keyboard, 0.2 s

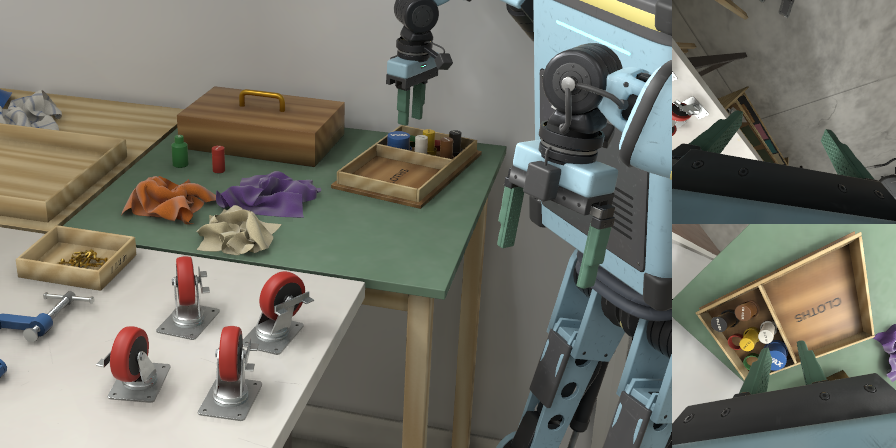R 152 778 2066, -2 100 -1, -62 -2 -78, 36. L 243 593 1127, -12 99 -9, 62 1 -78, 110. Base. Camera 1748, 0 44 90, 100 -1 0

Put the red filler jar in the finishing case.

R> a43 s4 i1 q2
